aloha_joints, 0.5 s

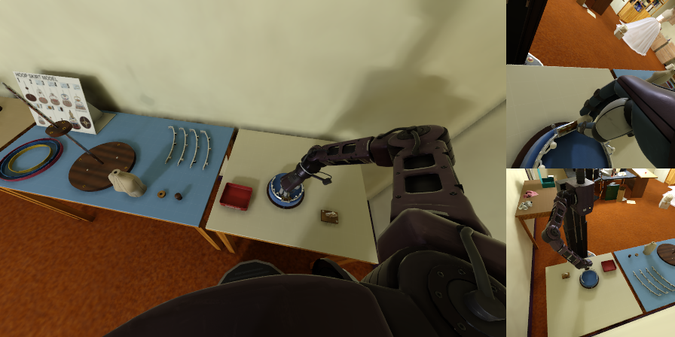R joints 77 48 -127 81 -37 43 68, 399 -207 116, 0 0 -100, -28 96 0, 7, tips 13 29 105, 20 48 105, 6 49 105, -8 36 48, -18 35 43. Torso joints 796. Base. Head -10 56. Camera 121 -16 755, 55 -9 -83, -17 -99 0
[1.336, 0.843, -2.216, 1.414, -0.654, 0.746, 1.194, 0.09, 0.013, 0.029, 0.105, 0.020, 0.048, 0.105, 0.006, 0.049, 0.105, -0.008, 0.036, 0.048, -0.018, 0.035, 0.043, 0.796, 0.000, 0.000, 0.000, -0.173, 0.976]

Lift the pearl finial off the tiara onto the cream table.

[1.359, 0.868, -2.193, 1.454, -0.700, 0.761, 1.248, 0.00, 0.012, 0.044, 0.099, 0.019, 0.042, 0.103, 0.004, 0.043, 0.102, -0.008, 0.035, 0.048, -0.018, 0.035, 0.043, 0.793, 0.000, 0.000, 0.000, -0.173, 0.975]
